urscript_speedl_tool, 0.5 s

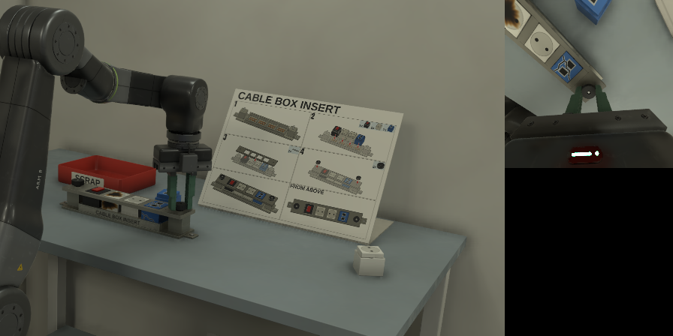R -115 436 1384, 0 100 0, 91 0 42, 24. Base. Camera 1352, 2 24 97, 100 -8 0

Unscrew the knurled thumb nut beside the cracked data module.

speedl(in_tool([-0.001, 0.001, 0.000, -0.01, 0.00, -2.12]), a=5)
rq_move(255)
set_base([0.000, 0.000, 0.000])
